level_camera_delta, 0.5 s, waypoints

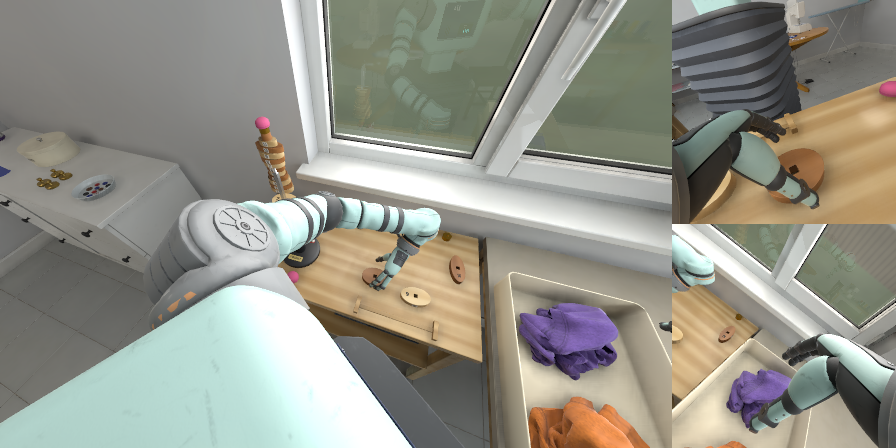R 465 375 47, -19 98 8, 35 0 94, 77, tips 12 -5 105, 18 84 105, 4 84 105. L 94 631 317, -50 86 14, 27 0 96, 76, tips 13 5 105, 18 -84 105, 3 -84 105. Base. Head 51 49. Camera 678, -4 78 63, 100 5 0

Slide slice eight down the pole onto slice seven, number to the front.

R500500500500500500500t500500500i500501500m500500500 L500504501500500500497t500497501i499503500m500502500 B500500500
